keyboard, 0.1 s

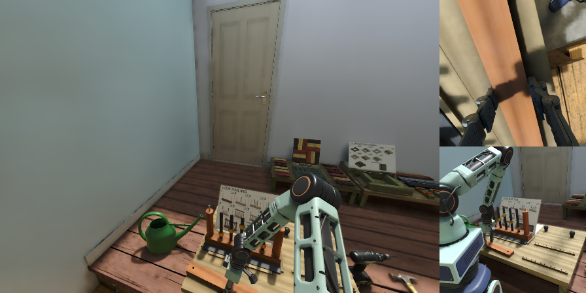R 43 838 422, -16 98 6, -37 0 -93, 49. Base. Camera 1066, 0 34 94, 100 0 0

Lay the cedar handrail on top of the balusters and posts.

> d1 r13 w2 x9
